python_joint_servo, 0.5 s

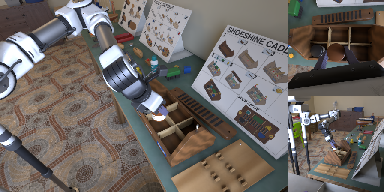R joints -22 101 95 131 113 91 -113, 618 -239 116, 50 3 -86, 5 -100 0, 53. Torso joints 590. Base. Camera 369 -539 514, 41 63 -66, 79 -61 -9
arm.servo_j([-0.389, 1.761, 1.662, 2.291, 1.976, 1.584, -1.977])
arm.gripper.move(0.053)
torso.move(0.590)
base.move(0.000, 0.000, 0.000)

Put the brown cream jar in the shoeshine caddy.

arm.servo_j([-0.382, 1.745, 1.690, 2.290, 2.006, 1.576, -1.988])
arm.gripper.move(0.043)
